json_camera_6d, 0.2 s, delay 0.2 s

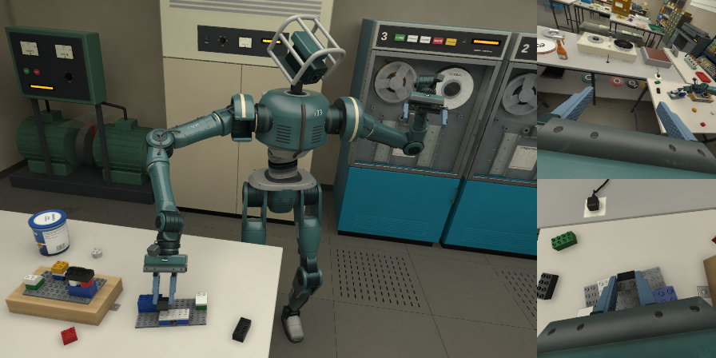R -287 329 961, -3 98 -18, -100 -4 -8, 30. L 514 -192 1162, -29 75 -59, -96 -21 20, 110. Base. Camera 818, 7 -89 -44
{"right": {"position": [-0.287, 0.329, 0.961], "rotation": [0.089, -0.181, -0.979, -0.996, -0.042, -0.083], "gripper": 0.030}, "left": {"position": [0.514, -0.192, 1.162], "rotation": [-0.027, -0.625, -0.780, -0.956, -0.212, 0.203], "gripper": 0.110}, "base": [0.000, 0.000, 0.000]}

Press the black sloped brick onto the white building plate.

{"right": {"position": [-0.283, 0.342, 0.961], "rotation": [0.139, -0.188, -0.972, -0.990, -0.016, -0.139], "gripper": 0.000}, "left": {"position": [0.514, -0.192, 1.162], "rotation": [-0.027, -0.625, -0.780, -0.956, -0.212, 0.203], "gripper": 0.110}, "base": [0.000, 0.000, 0.000]}
